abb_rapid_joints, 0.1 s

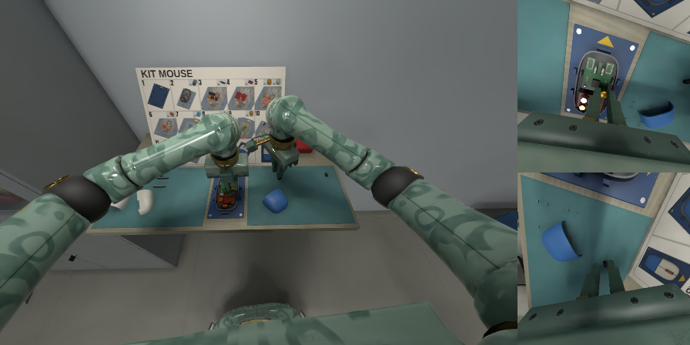R joints 66 19 -55 91 111 -140 -4, 518 -108 51, 0 0 -100, 91 40 0, 16. L joints 74 16 -72 94 110 -126 112, 481 42 43, 0 0 -100, -5 -100 0, 12. Torso joints 278. Base. Head -6 51. Camera 166 -8 486, 63 -7 -77, -11 -99 0
T_ROB_R: MoveAbsJ [65.9,19.5,-55.2,91.0,110.8,-140.5,-3.8], vmax, fine, tool0;
T_ROB_R: g_MoveTo 15.9;
T_ROB_L: MoveAbsJ [73.9,16.4,-71.7,93.7,109.6,-125.7,112.4], vmax, fine, tool0;
T_ROB_L: g_MoveTo 12.3;
Set_torso [278.3];
Set_base [0.0,0.0,0.0];
Set_head [-6.1,50.7];

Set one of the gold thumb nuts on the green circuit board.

T_ROB_R: MoveAbsJ [66.0,19.4,-55.2,90.9,110.8,-140.5,-3.9], vmax, fine, tool0;
T_ROB_L: MoveAbsJ [72.8,16.0,-70.5,93.5,109.3,-127.1,98.1], vmax, fine, tool0;
T_ROB_L: g_MoveTo 27.3;
